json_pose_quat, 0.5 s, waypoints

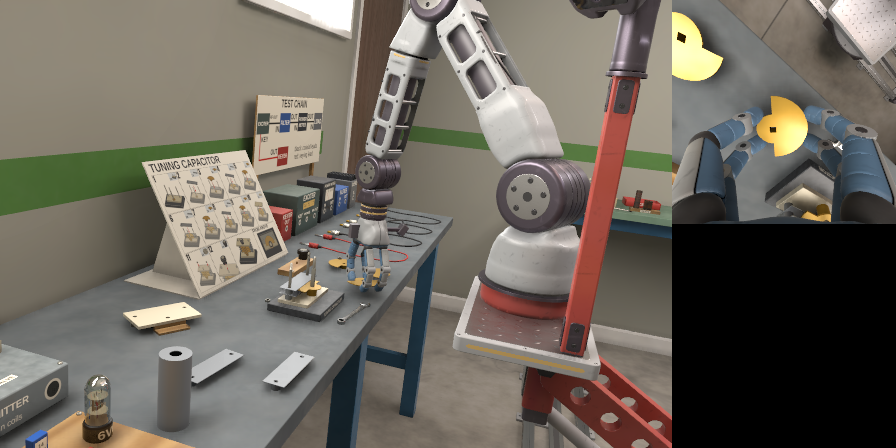R 585 -159 29, 1 0 -100, -66 75 0, 44, tips 19 -30 146, 18 30 146, -18 30 146, -18 -30 146. Base. Camera 282 1070 442, 29 -93 -22, -94 -32 9
{"arm": {"position": [0.585, -0.159, 0.029], "rotation": [0.003, -0.353, 0.935, -0.001], "gripper": 0.044, "thumb": [0.019, -0.030, 0.146], "index": [0.018, 0.030, 0.146], "middle": [-0.018, 0.030, 0.146], "ring": [-0.018, -0.030, 0.146]}, "base": [0.000, 0.000, 0.000]}

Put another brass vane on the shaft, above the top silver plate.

{"arm": {"position": [0.600, -0.134, 0.112], "rotation": [0.003, -0.060, 0.998, -0.004], "gripper": 0.041, "thumb": [0.019, -0.029, 0.146], "index": [0.018, 0.028, 0.146], "middle": [-0.018, 0.028, 0.146], "ring": [-0.018, -0.028, 0.146]}}
